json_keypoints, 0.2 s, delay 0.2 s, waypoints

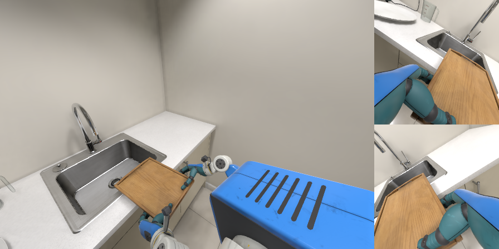R 426 -344 954, 18 87 -47, 86 -37 -35, 82, tips 17 -1 125, 20 97 125, 4 95 125. L 395 -196 954, 51 -72 -47, -64 -69 35, 83, tips 16 3 124, 20 -96 125, 4 -93 125. Base. Head -46 29. Camera 117 -72 1493, 61 -63 -48, -72 -70 0
{"right": {"points": [404.2, -447.7, 1009.8, 382.2, -324.9, 971.9, 470.0, -362.8, 935.9], "thumb": [17.1, -0.8, 124.8], "index": [19.5, 97.3, 125.1], "middle": [4.2, 95.4, 125.4]}, "left": {"points": [334.0, -109.7, 1010.8, 362.8, -230.9, 971.9, 428.1, -160.5, 935.9], "thumb": [16.4, 3.1, 124.1], "index": [19.6, -95.5, 125.2], "middle": [4.3, -93.4, 125.2]}, "base": [0.0, 0.0, 0.000], "head": [-0.800, 0.499]}

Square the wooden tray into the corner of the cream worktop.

{"right": {"points": [403.3, -444.4, 1012.0, 382.0, -322.4, 972.6, 468.4, -359.3, 938.3], "thumb": [14.9, 1.0, 125.5], "index": [20.6, 94.2, 126.1], "middle": [4.2, 95.7, 125.4]}, "left": {"points": [333.2, -108.5, 1012.0, 362.2, -229.1, 973.0, 426.7, -160.7, 938.2], "thumb": [14.8, 2.6, 124.5], "index": [21.2, -92.2, 125.5], "middle": [4.3, -92.1, 125.2]}, "base": [30.0, -86.5, 0.002], "head": [-0.790, 0.503]}
